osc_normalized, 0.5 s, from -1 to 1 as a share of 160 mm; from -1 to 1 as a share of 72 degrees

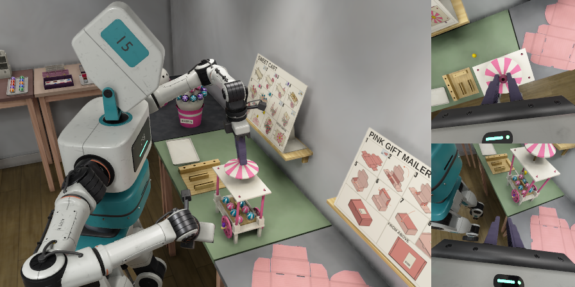R 346 -200 212, 3 65 -76, 100 -4 0, 20. L 464 96 300, 14 4 -99, 30 -95 0, 22. Base. Camera 481 -1050 1054, -8 85 -52, 99 10 1

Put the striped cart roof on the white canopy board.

[0.000, 0.000, 0.000, 0.000, 0.000, 0.000, 0.69, 0.002, 0.001, -0.033, 0.000, 0.000, 0.000, 0.74, 0.000, 0.000, 0.000]
